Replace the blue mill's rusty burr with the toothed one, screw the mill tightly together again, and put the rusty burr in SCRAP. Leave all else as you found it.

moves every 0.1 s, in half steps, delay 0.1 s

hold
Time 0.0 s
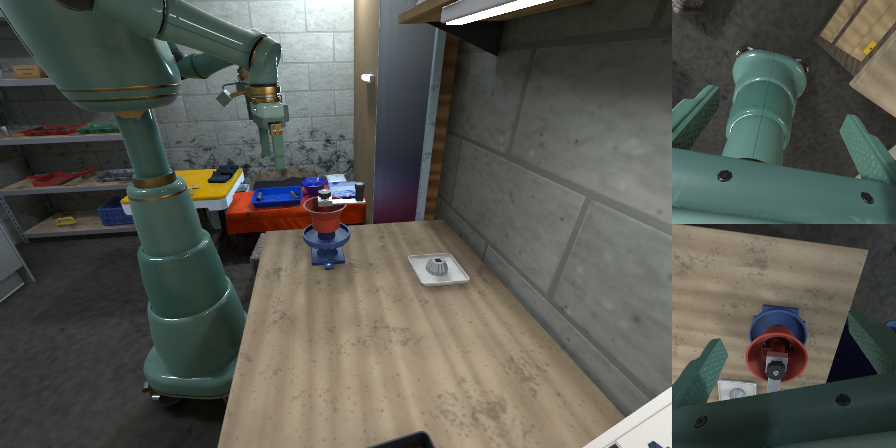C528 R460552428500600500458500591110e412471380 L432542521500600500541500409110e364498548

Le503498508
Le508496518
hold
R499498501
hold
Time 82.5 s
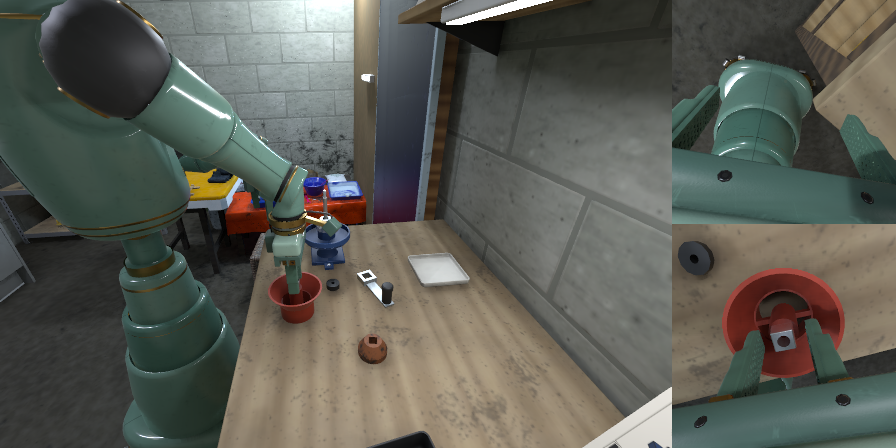C528 R475603377500600500500500400039e449500329 L437609480500600500555500416110e368566499

hold
R499498501500500500468
hold
hold
hold
hold
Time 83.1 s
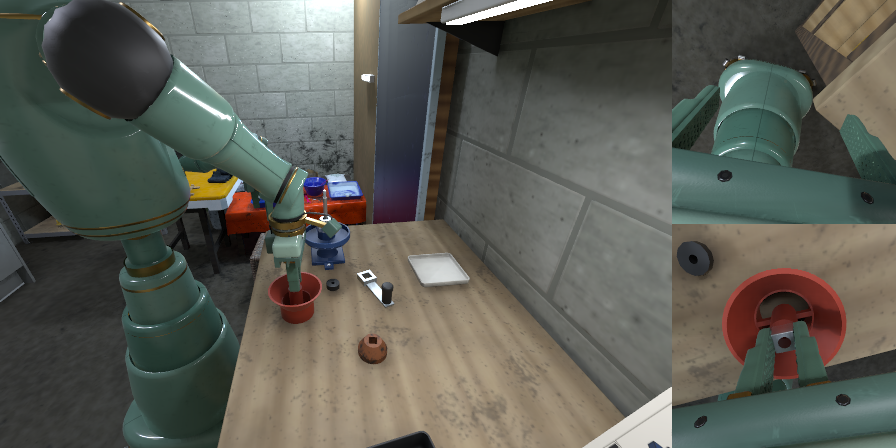C528 R475603377500600500500500400019e449500329 L437609480500600500555500416110e368566499

hold
R500480500
R500458503
R507440514501500499500
R515426529501498499500
R523418547500498497500
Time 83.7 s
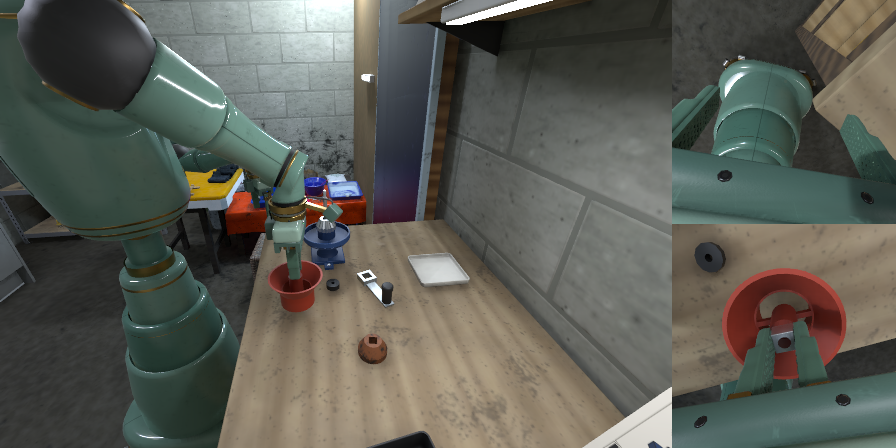C528 R476594379500600500500500400019e447498327 L438609480500600500555500416110e368566499

R529414563501498496500
R532414573503496497500
R529414576
R525416581501498499500
R524418582501496499500e553504549
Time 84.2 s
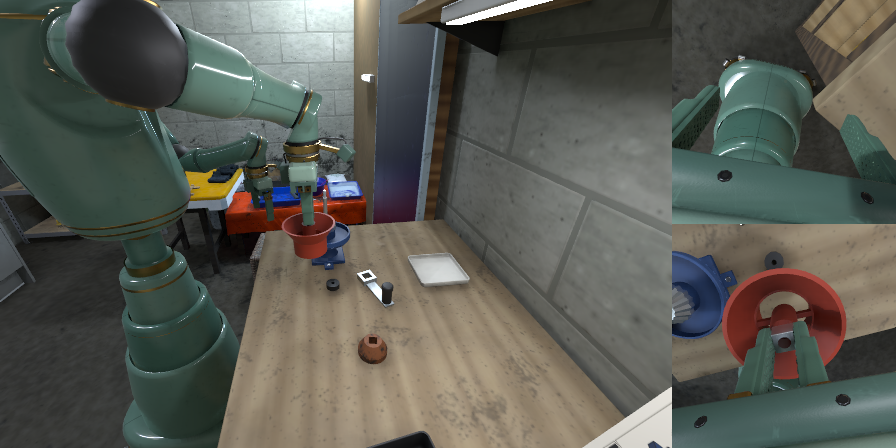C528 R483572396501600500502499400019e452499331 L438609480500600500555500416110e368566499

R522422586501496499500e556498557
R521424588501496499500
R515430588501496501500
R513434588501496501500
R508450579501496501500
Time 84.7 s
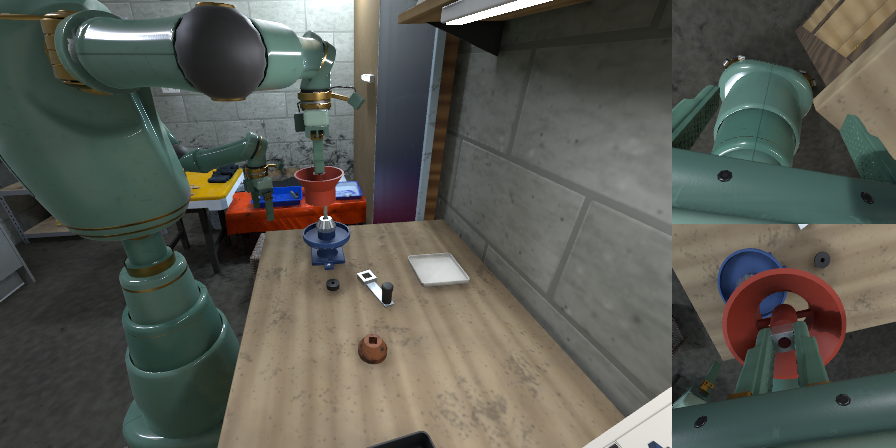C528 R488553419500600499506499400019e467499347 L438609480500600500555500416110e368567499

R504468562
R501494538501498499500
R500514516500498500500
R499526504500498500500
R497530500
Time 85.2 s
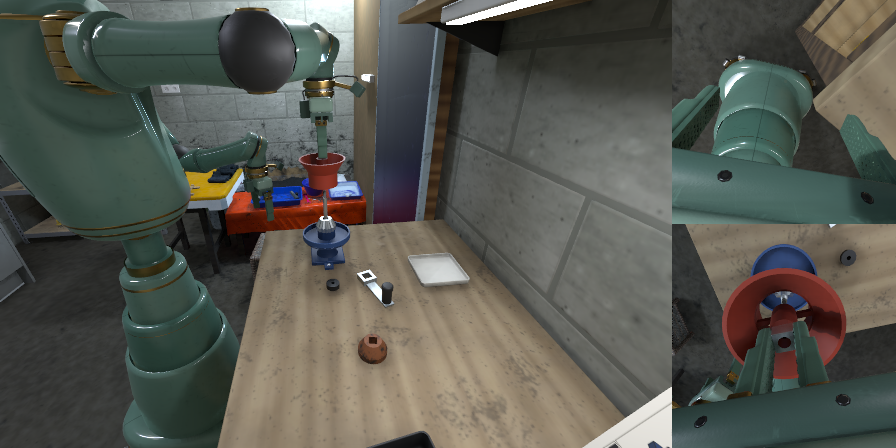C528 R490552431500600500509500400019e474499360 L438609480500600500555500416110e368567499

R497528500
R499524499
R499512499
hold
hold
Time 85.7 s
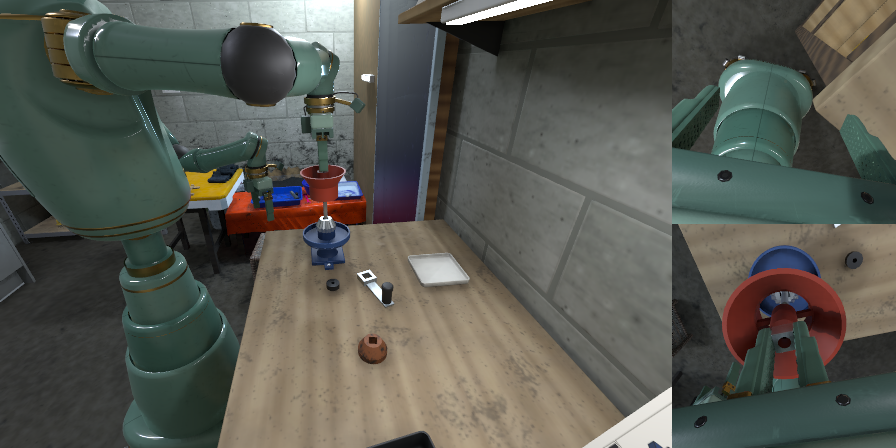C528 R490558431500600500509500400019e474502360 L438609480500600500555500416110e368567499

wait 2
R497494500
hold
R497492500
hold
R499494499
hold
R499496499
R500498500
R500500500
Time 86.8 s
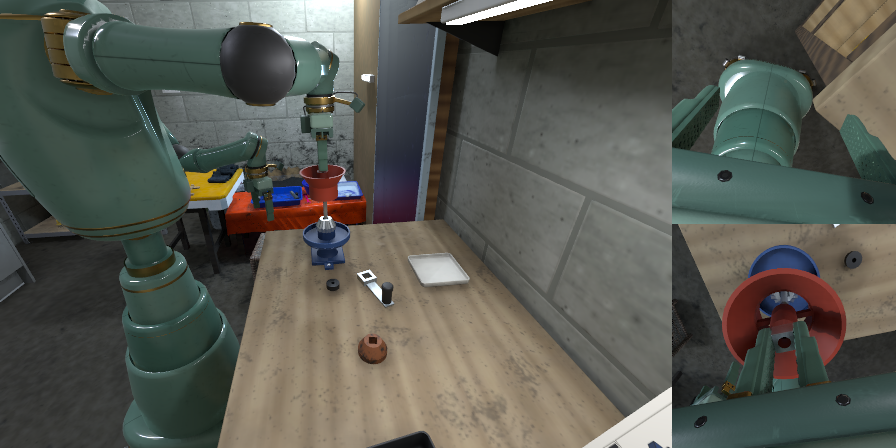C528 R490558431500600500509500400019e474502360 L438609480500600500555500416110e368567499

R500502500
R499504499
R499506499
R497506500
R499506501
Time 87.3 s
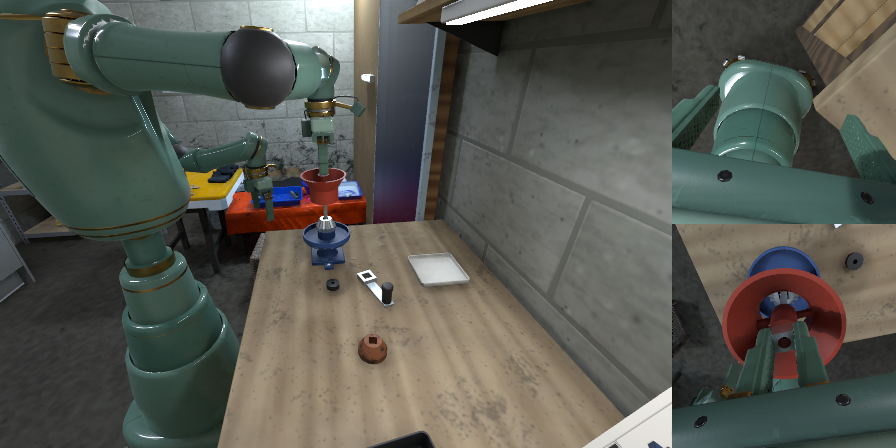C528 R490560431500600500509500400019e474503360 L438609480500600500555500416110e368567499

R500506500
R499506499
R497504500
R497504500
R497506500
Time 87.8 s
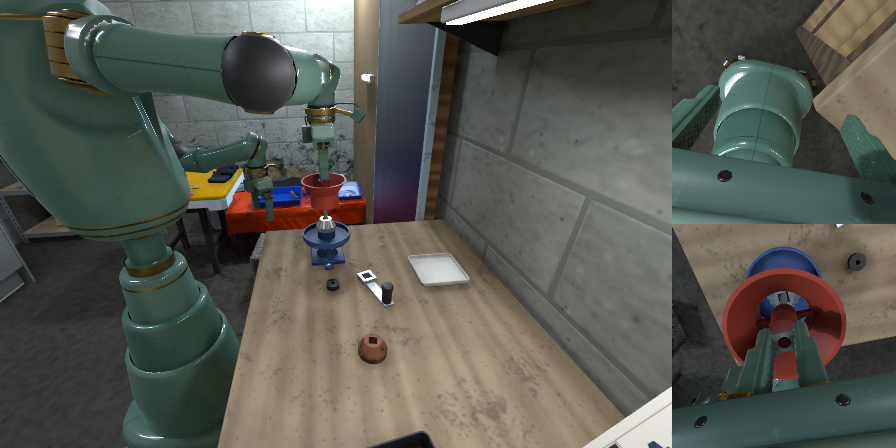C528 R490563431500600500509500400019e474504360 L438609480500600500555500416110e368567499

R499506499
R499504499
R497504500
R497502500
hold
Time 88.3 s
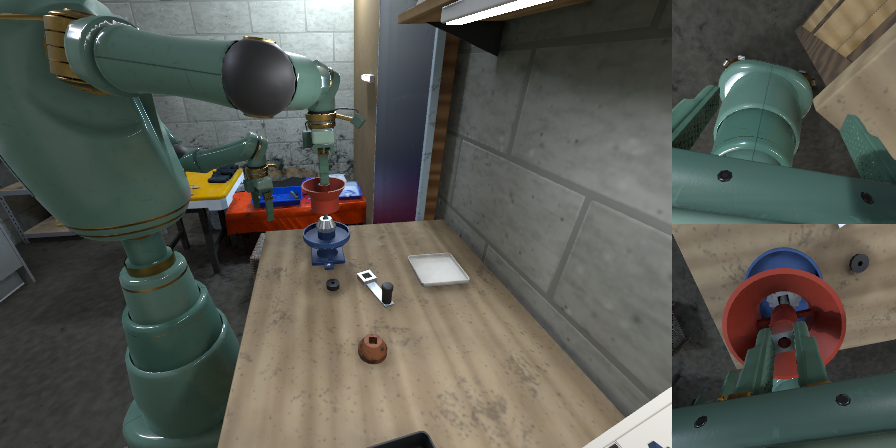C528 R490566431500600500509500400019e473505360 L438609480500600500555500416110e368567499

hold
R497508500
R497524500
R497532500
R497532500
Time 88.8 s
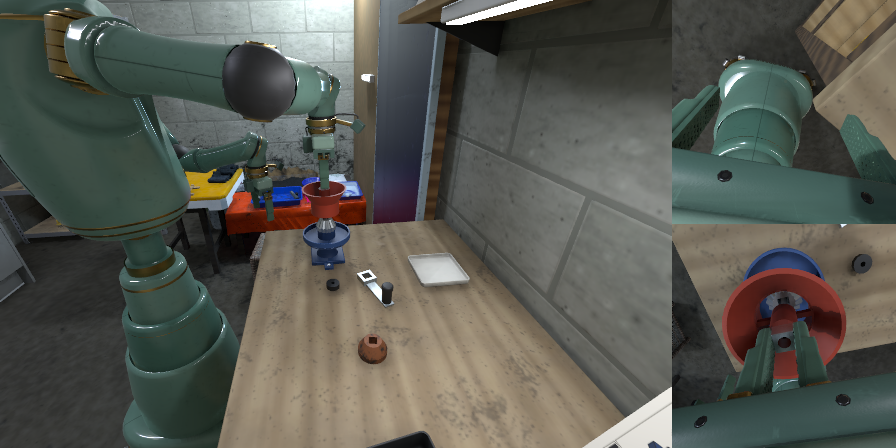C528 R490570431501600500509500400019e473507360 L438609480500600500555500416110e368567499

R497528500
R497524500
R497516500
R497508497
hold
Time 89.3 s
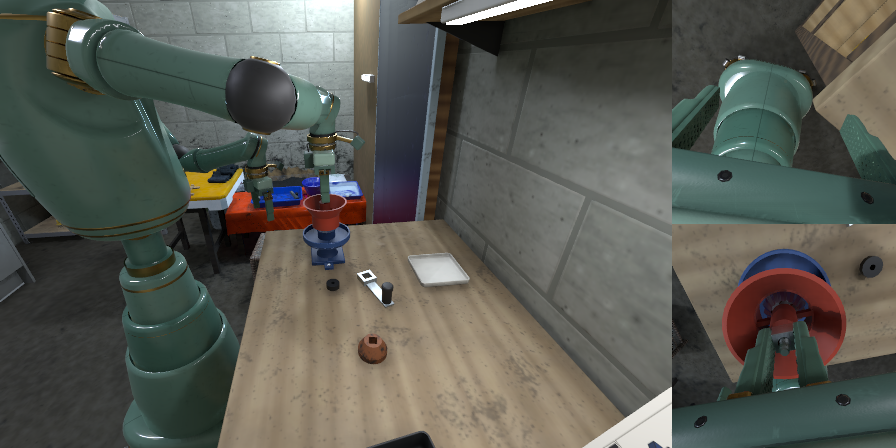C528 R490579431500600500509500400019e473511361 L438609480500600500555500416110e368567499

R497496500
hold
hold
R497498500500500500516
hold
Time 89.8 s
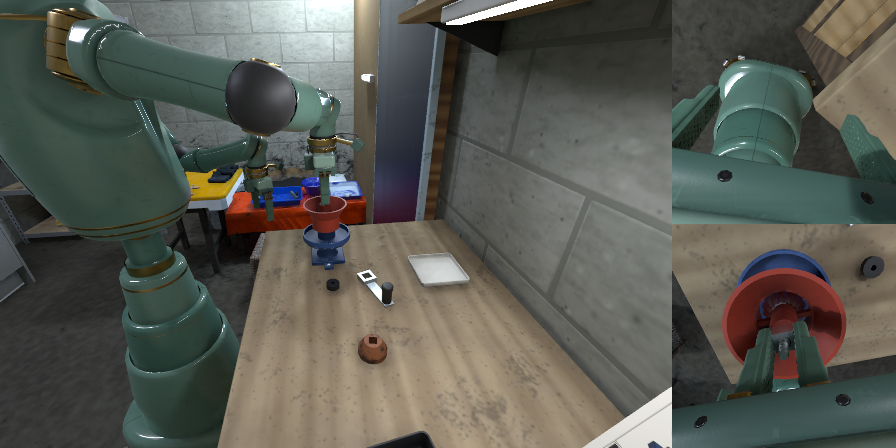C528 R490579431500600500509500400035e473511361 L438609480500600500555500416110e368567499

hold
hold
R500496500
R499478499
R499458499
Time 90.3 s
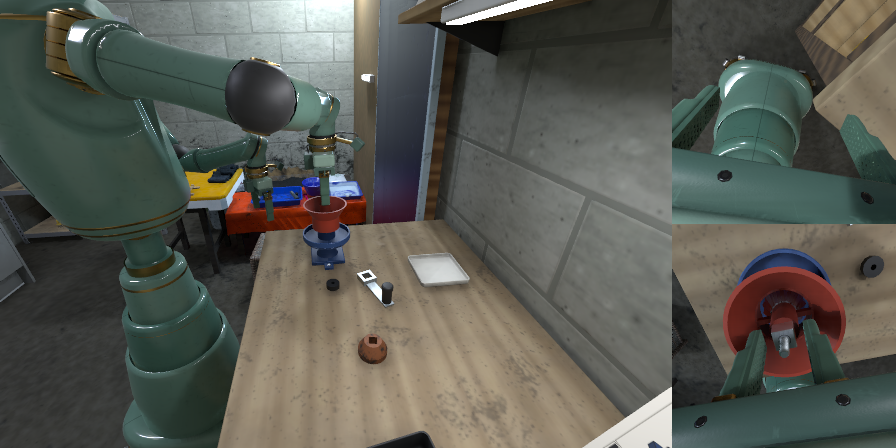C528 R490577431500600500509500400035e473510361 L438609480500600500555500416110e368567499

R499446499
R503448497500504500521
R513468488500516500500
R527496473499530501500
R543528455499550501500
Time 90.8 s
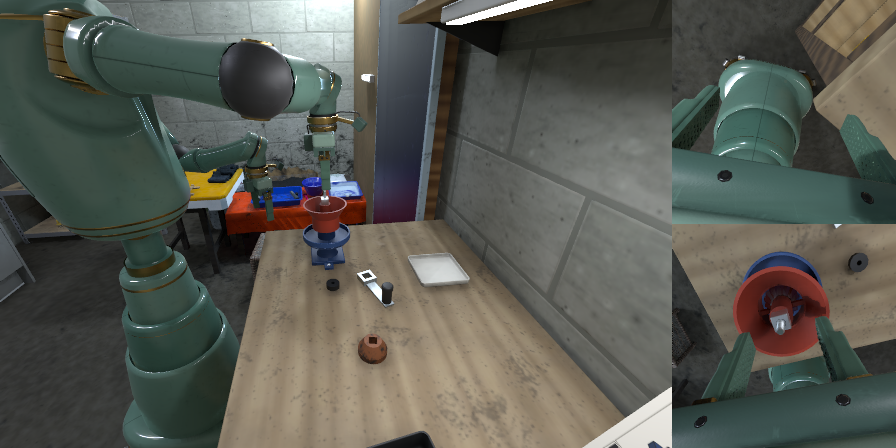C528 R492567429501600500500500400056e473506359 L437609480500600500555500416110e368567499

R552552442500564500500
R556568437501572499500e486508477
R553578437501576499500
R549584439500578500500
R545586443500574500500
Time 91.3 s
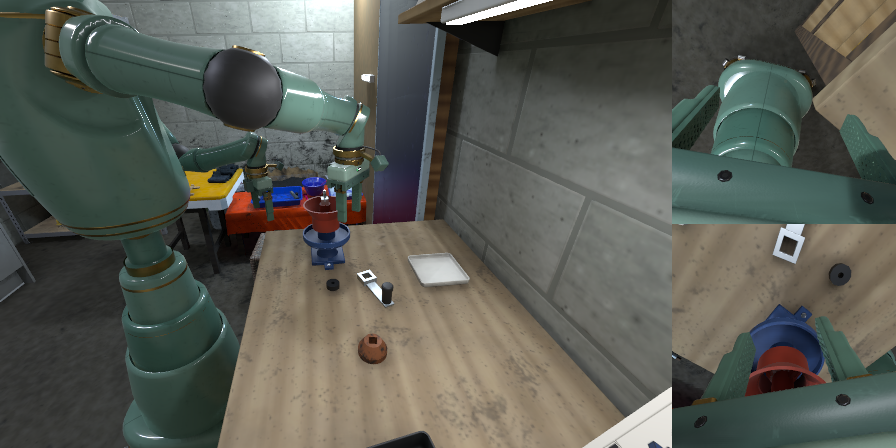C528 R507586412499600500435500424056e470510354 L437609480500600500555500416110e368566499

R538586451500564497500
R527580460500550497500
R515562474500536497500
R509542487500522497500
R504522496
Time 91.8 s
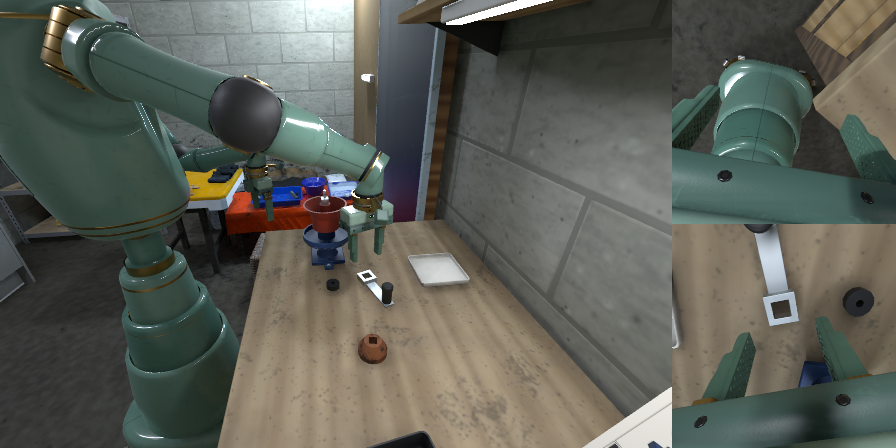C528 R514605403500600500409500458056e469517357 L437609480500600500555500416110e368566499

R500506500500502500500
hold
hold
R500518500
R501538499
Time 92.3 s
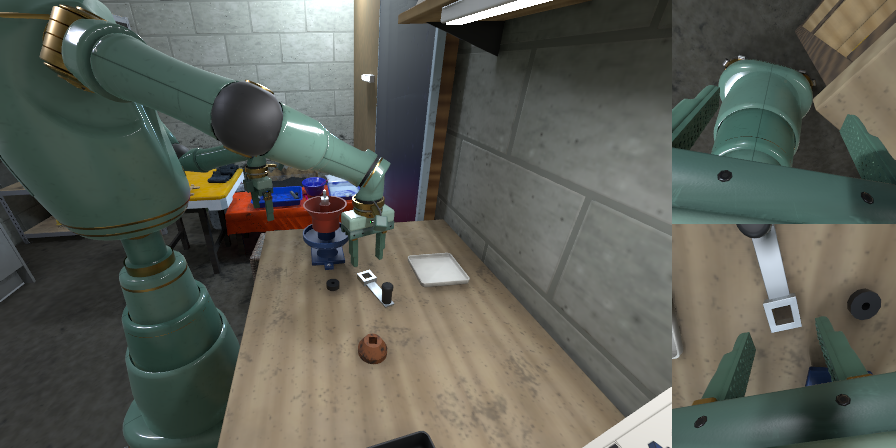C528 R514608403500600500409500459056e469518358 L437609480500600500555500416110e368566499

R500546500500498500500
R500544500
R500538500
R499528499
R500514500
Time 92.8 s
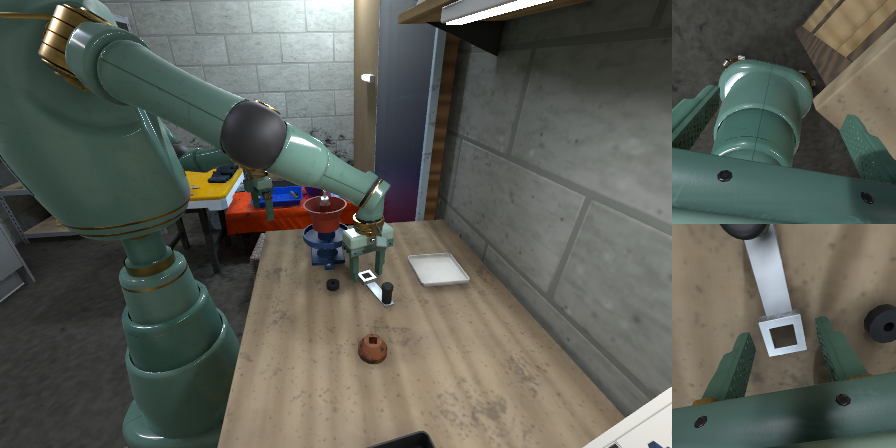C528 R514619403500600500409500459056e469524362 L437609480500600500555500416110e368566499

hold
hold
R499500499499500499465
hold
hold
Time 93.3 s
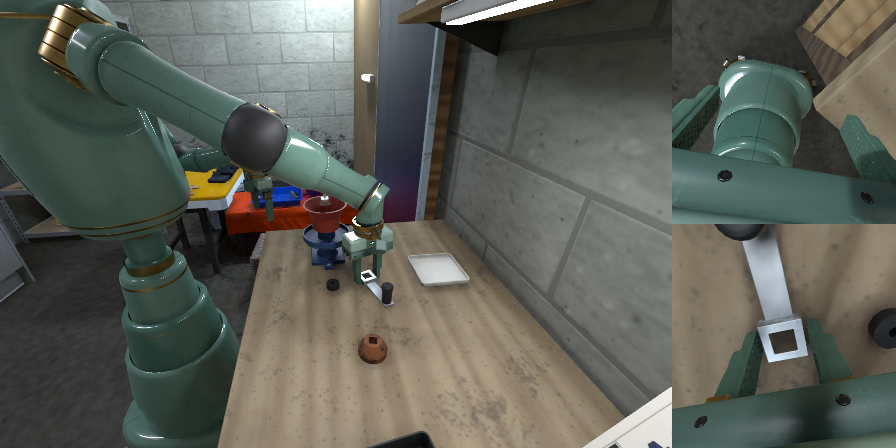C528 R514620403500600500409500459036e469524363 L437609480500600500555500416110e368566499

hold
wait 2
R499474501500498500500
R497446503499492499500
R496416507494474498500e505452473
R490396518490452494500
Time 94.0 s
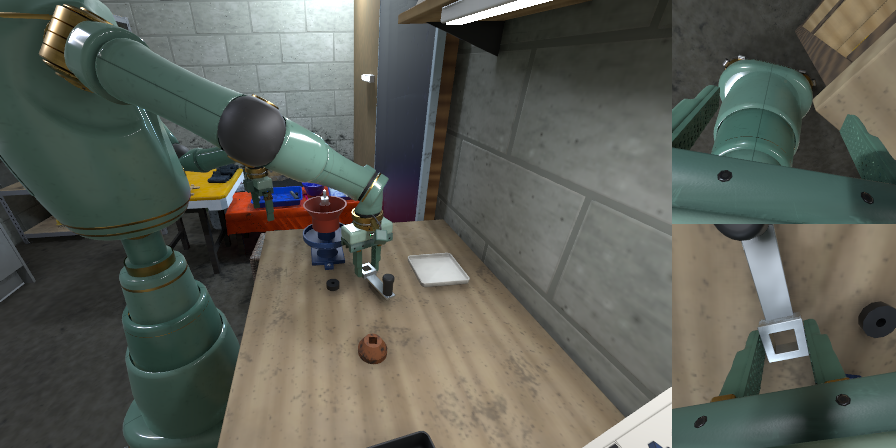C528 R514610403502600498413500450036e469519358 L438609480500600500555500416110e368566499

R481388531490436494500
R471388541491428495500
R463392550497426497500
R454398558500428500500
R447406563500432503500
